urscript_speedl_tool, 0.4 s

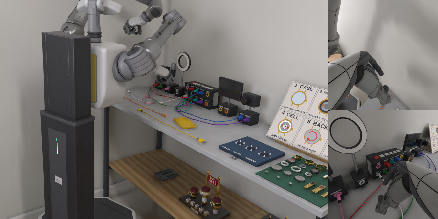R 39 544 2120, 14 86 49, 96 -1 -27, 17, tips 16 28 122, 18 74 124, 7 47 80, -11 44 71. L -174 259 2137, -12 81 57, 98 0 20, 17, tips 16 -27 122, 17 -73 124, 7 -47 80, -11 -43 71. Base. Camera 655, 2 32 95, 100 -6 0

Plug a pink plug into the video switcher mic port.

speedl(in_tool([-0.013, -0.058, 0.013, 0.35, 0.06, -0.57]), a=5) # right
rq_move(213) # right
set_thumb([0.000, 0.000, 0.000]) # right
set_index([0.000, 0.000, 0.000]) # right
set_middle([0.000, 0.000, 0.000]) # right
set_ring([0.000, 0.000, 0.000]) # right
speedl(in_tool([0.000, 0.001, 0.000, 0.00, 0.00, 0.00]), a=5) # left
rq_move(215) # left
set_thumb([0.000, 0.000, 0.000]) # left
set_index([0.000, 0.000, 0.000]) # left
set_middle([0.000, 0.000, 0.000]) # left
set_ring([0.000, 0.000, 0.000]) # left
set_base([0.000, 0.000, 0.000])
